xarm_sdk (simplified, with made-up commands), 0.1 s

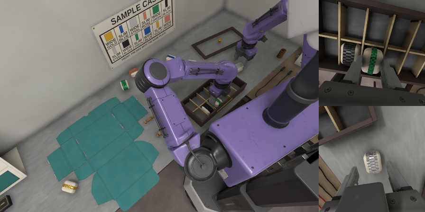R 433 -326 66, 0 0 -100, 100 2 0, 66. L 311 -62 69, 0 1 -100, 19 -98 -1, 43. Base. Camera -12 357 846, 48 -17 -86, -48 -87 -10
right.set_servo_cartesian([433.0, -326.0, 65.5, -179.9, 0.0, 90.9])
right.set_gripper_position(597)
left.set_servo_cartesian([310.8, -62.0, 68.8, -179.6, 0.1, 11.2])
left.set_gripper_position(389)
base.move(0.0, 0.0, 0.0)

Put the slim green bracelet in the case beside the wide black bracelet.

right.set_servo_cartesian([432.8, -325.8, 65.7, -179.9, 0.0, 90.9])
left.set_servo_cartesian([310.2, -61.3, 58.6, -179.8, 0.0, 11.2])
left.set_gripper_position(274)
